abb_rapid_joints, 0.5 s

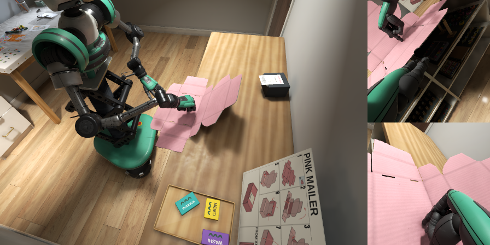R joints 25 38 -22 101 52 -56 -13, 546 -183 815, 14 10 -99, 80 58 17, 0, tips 21 44 80, 18 45 124, 6 44 74, -10 40 66, -22 39 60. L joints 33 37 -77 126 3 -65 48, 315 -33 752, 7 -5 -100, -78 61 -8, 30, tips 55 -104 74, 27 -143 97, 4 -153 102, -18 -145 98, -40 -123 85. Torso joints 242. Base. Camera 616 -870 1591, -9 61 -79, 100 7 -6
T_ROB_R: MoveAbsJ [24.5,38.3,-21.9,101.4,52.3,-55.8,-13.4], vmax, fine, tool0;
T_ROB_R: g_MoveTo 0.0;
T_ROB_R: Set_thumb [20.8,44.1,80.2];
T_ROB_R: Set_index [17.8,45.3,123.6];
T_ROB_R: Set_middle [6.1,43.8,74.1];
T_ROB_R: Set_ring [-9.8,40.0,66.1];
T_ROB_R: Set_little [-21.9,38.6,59.5];
T_ROB_L: MoveAbsJ [33.1,37.0,-77.2,126.1,3.2,-64.6,48.2], vmax, fine, tool0;
T_ROB_L: g_MoveTo 29.6;
T_ROB_L: Set_thumb [55.4,-103.7,74.1];
T_ROB_L: Set_index [26.9,-143.3,96.9];
T_ROB_L: Set_middle [4.4,-153.4,101.8];
T_ROB_L: Set_ring [-17.6,-144.6,97.6];
T_ROB_L: Set_little [-39.8,-123.1,85.1];
Set_torso [242.2];
Set_base [0.0,0.0,0.0];

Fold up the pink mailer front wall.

T_ROB_R: MoveAbsJ [24.4,37.8,-22.7,99.7,51.9,-55.4,-14.1], vmax, fine, tool0;
T_ROB_R: Set_thumb [20.9,44.8,80.3];
T_ROB_R: Set_index [15.8,54.3,126.6];
T_ROB_R: Set_ring [-10.2,40.6,65.7];
T_ROB_R: Set_little [-21.8,38.6,59.5];
T_ROB_L: MoveAbsJ [38.1,35.8,-73.8,129.5,8.9,-68.8,47.2], vmax, fine, tool0;
T_ROB_L: g_MoveTo 29.5;
T_ROB_L: Set_thumb [55.1,-103.6,74.1];
T_ROB_L: Set_index [26.9,-143.5,97.6];
T_ROB_L: Set_middle [4.3,-152.9,102.4];
T_ROB_L: Set_ring [-17.9,-145.6,96.9];
T_ROB_L: Set_little [-39.8,-123.4,84.8];
Set_base [0.0,0.1,0.0];
